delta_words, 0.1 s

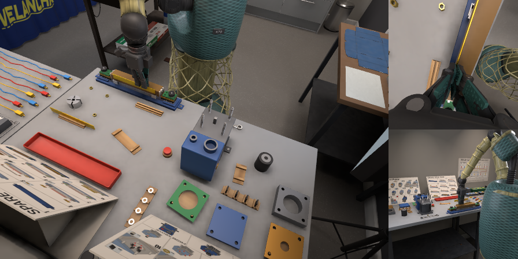R -163 589 694, -1 100 1, 40 0 91, 2. Base. Camera 668, 6 78 62, 100 -8 0

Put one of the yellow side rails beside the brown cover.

R down 2 close 2 B500500500
